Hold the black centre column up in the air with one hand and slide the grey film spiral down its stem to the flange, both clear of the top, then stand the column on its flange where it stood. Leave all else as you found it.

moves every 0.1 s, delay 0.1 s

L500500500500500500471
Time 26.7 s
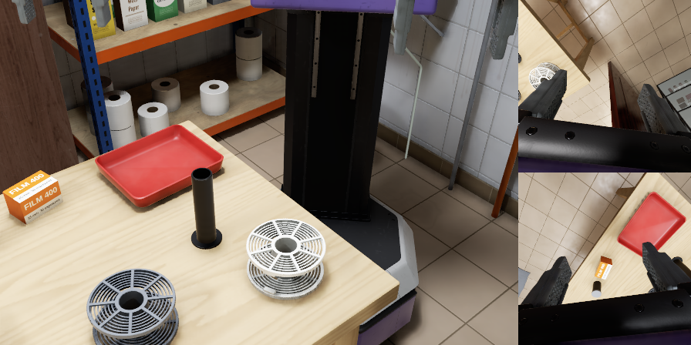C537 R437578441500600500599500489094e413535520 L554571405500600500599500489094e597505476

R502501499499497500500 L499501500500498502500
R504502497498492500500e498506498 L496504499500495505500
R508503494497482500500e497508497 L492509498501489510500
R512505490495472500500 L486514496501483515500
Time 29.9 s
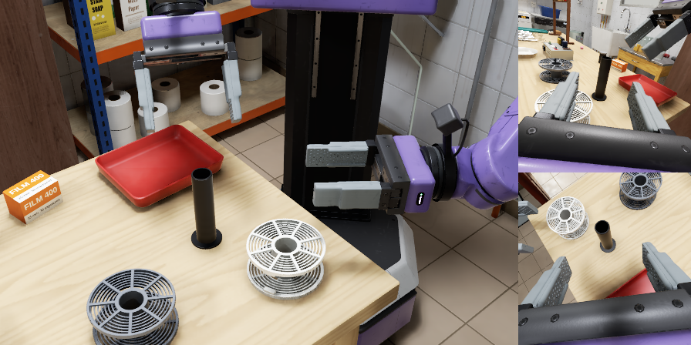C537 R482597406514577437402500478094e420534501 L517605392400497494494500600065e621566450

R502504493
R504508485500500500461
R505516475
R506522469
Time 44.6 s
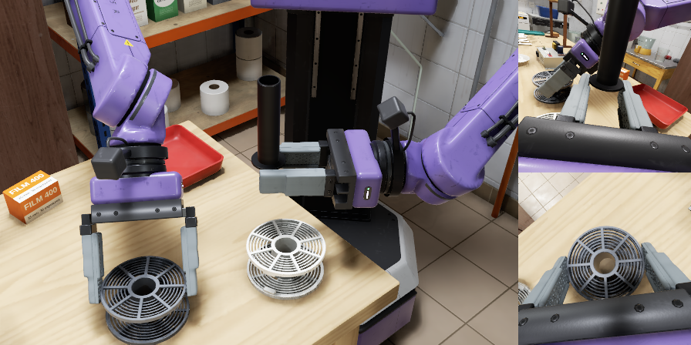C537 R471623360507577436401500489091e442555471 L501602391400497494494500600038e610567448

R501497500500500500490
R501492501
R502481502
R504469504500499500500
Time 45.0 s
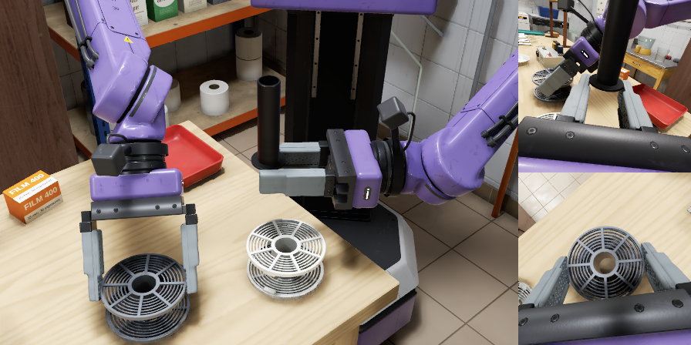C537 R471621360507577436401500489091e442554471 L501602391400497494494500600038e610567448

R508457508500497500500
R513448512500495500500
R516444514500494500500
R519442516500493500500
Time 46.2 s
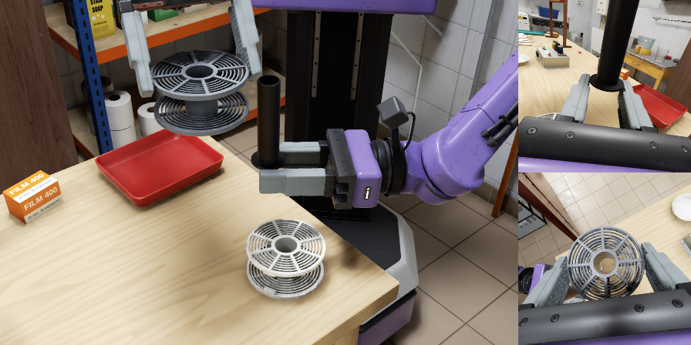C537 R490564377522576439406499465091e438530483 L501602391400497494494500600039e610567448

R536494530501493499500
R531503527501495500500
R522507520
R514507513
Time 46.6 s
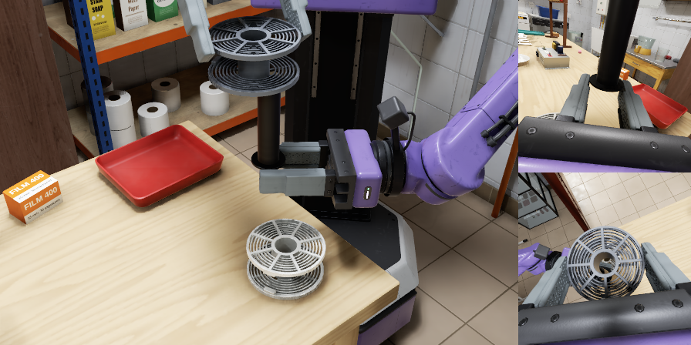C537 R502562387527577442409500458091e437526486 L501602391400497494494500600039e610567448

R507505506
R503502503
hold
hold
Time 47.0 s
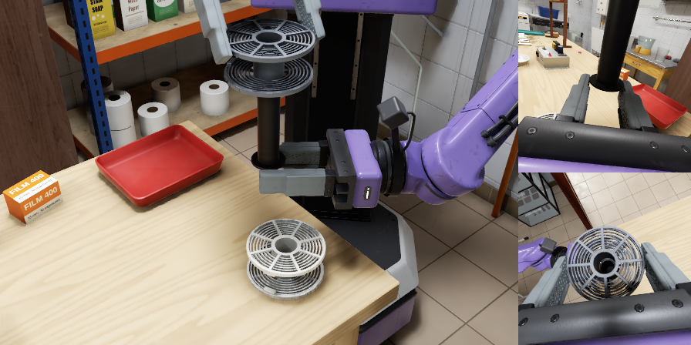C537 R505564390527577442410500457091e437526487 L501602391400497494494500600039e610567448

hold
R500500500
R500502500
R500504500
R500506500
R500506500
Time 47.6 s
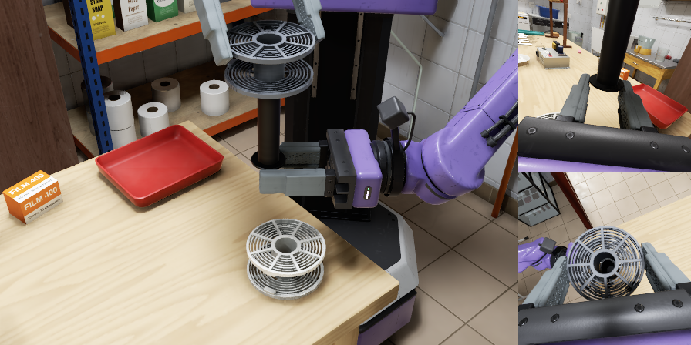C537 R505565390527577442410500457091e437526487 L501602391400497494494500600039e610567448

R500505500
R500504500
hold
hold
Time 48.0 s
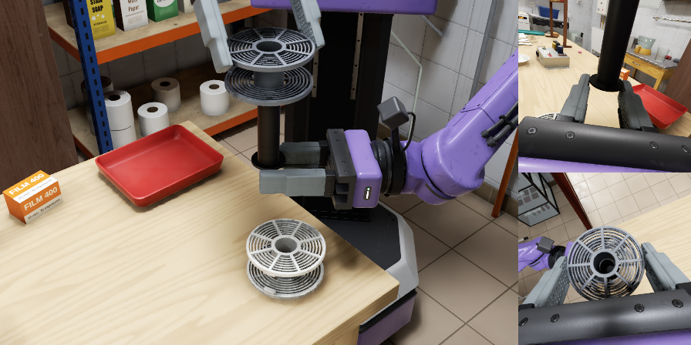C537 R505566390527577442410500457091e437527486 L501602391400498494494500600039e610567448

hold
R500505501
R500511501
R500520500
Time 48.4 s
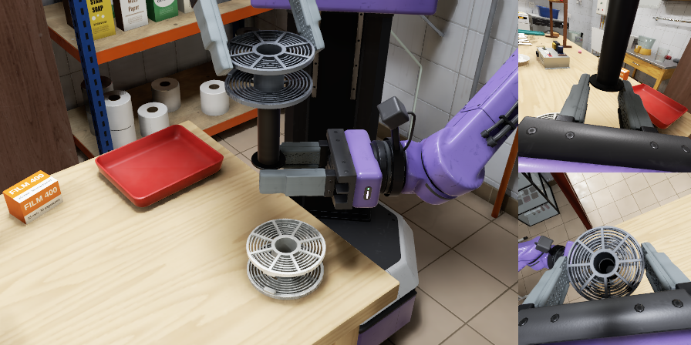C537 R505568390527577442410500457091e436527486 L501602391400497494494500600039e610567448

R500526500
R500530500
R500530500e498506497
R500529500
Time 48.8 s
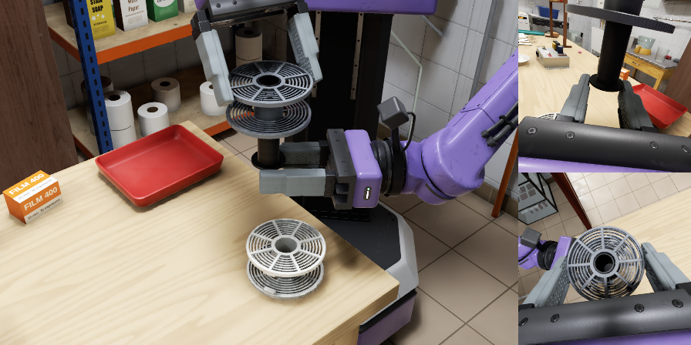C537 R505578390527577442410500457091e435530485 L501602391400498494494500600039e610567448

R500529501
R500526501
R500520500
R500513500
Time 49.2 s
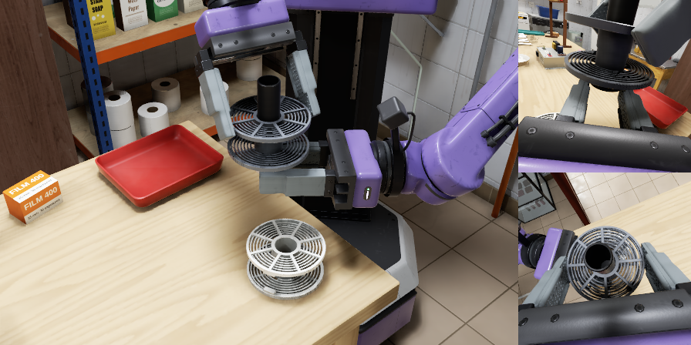C537 R505588390527577442410500457091e435532484 L501602391400498494494500600039e610567448

R500508500
hold
R500501500
hold
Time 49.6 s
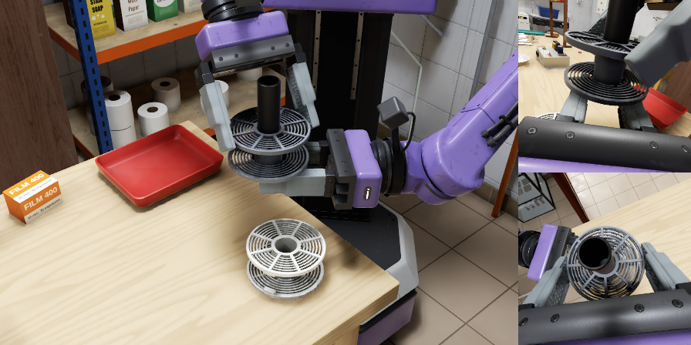C537 R505591390527577442410500457091e435534483 L501602391400498494494500600039e610567448

hold
R500500500500500500510
hold
R500496501
R500489501
